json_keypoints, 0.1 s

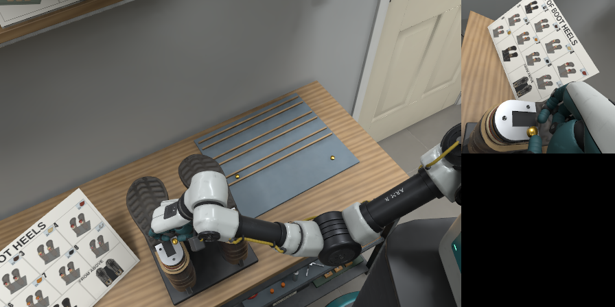R 633 -159 1043, 0 0 -100, 100 -7 0, 9, tips 18 30 106, 18 63 108, 6 44 68, -10 43 59, -22 41 53. Base. Camera 442 268 1956, 4 -59 -81, -100 3 -7
{"arm": {"points": [632.7, -159.3, 1162.8, 618.9, -157.9, 1042.8, 647.4, -159.9, 1042.9], "thumb": [18.0, 30.0, 106.1], "index": [18.1, 63.1, 107.6], "middle": [6.2, 44.0, 67.5], "ring": [-10.0, 42.5, 58.9], "little": [-22.3, 41.2, 53.1]}, "base": [0.0, 0.0, 0.000]}

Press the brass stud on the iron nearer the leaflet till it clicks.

{"arm": {"points": [632.7, -159.1, 1162.4, 618.7, -157.8, 1042.4, 647.4, -159.8, 1042.5], "thumb": [17.9, 30.2, 106.1], "index": [17.5, 62.5, 107.2], "middle": [6.1, 43.8, 72.9], "ring": [-10.0, 39.9, 62.8], "little": [-21.3, 39.0, 57.5]}, "base": [0.1, 0.0, 0.000]}
